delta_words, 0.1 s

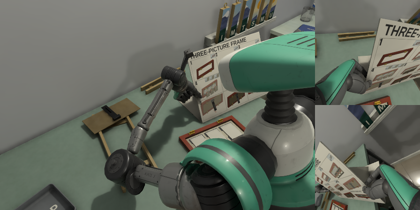R 486 644 1016, -77 21 -61, -46 48 75, 0, tips 15 37 124, 17 50 125, 6 44 68, -10 40 60, -21 40 54. L 162 640 816, 78 63 7, 46 -49 -74, 0, tips 15 -41 123, 17 -54 125, 7 -44 67, -9 -40 59, -21 -39 53. Base. Camera 743, 0 64 76, 100 0 0

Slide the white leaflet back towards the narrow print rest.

R left 2t501511496i502493497m500500498r500500499l500500498 L left 1t501492497i501508497m500500498r500499498l500500499 B500500500
